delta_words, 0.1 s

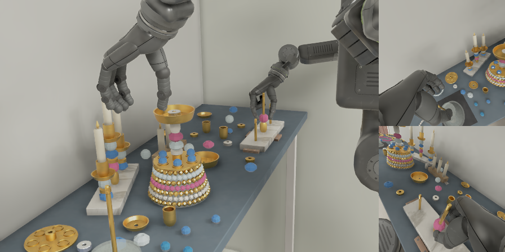R 222 445 1393, 2 93 -37, -100 0 -7, 15, tips 15 26 124, 15 67 125, 7 45 63, -10 43 56, -22 42 50. L -82 181 678, 8 98 18, 91 1 -41, 47, tips 15 -16 124, 21 -78 126, 4 -78 125, -12 -78 122, -27 -80 109. Base. Camera 518, -2 32 95, 100 5 0

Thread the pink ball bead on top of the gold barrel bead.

R up 7 tipaway 0 open 2t500498500i500501500m500500500r500500500l500500500 L right 0 open 1t500500500i500500500m500500500r500500500l500500500 B500500500
